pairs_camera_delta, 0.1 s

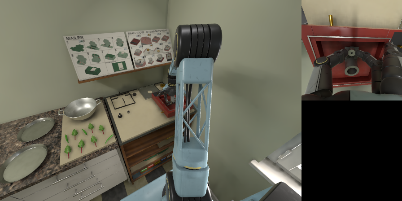R 150 7 992, -5 71 70, -43 -65 63, 20, tips 0 -23 175, 30 102 174, 0 21 177, -30 99 175. Camera 724, 0 -78 -63

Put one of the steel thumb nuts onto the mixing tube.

position x=+0 y=+0 z=+0 grip=+1 thumb thumb_x=+0 thumb_y=-1 thumb_z=+0 index index_x=+0 index_y=-2 index_z=+1 middle middle_x=+0 middle_y=+0 middle_z=+0 ring ring_x=+0 ring_y=+0 ring_z=+0
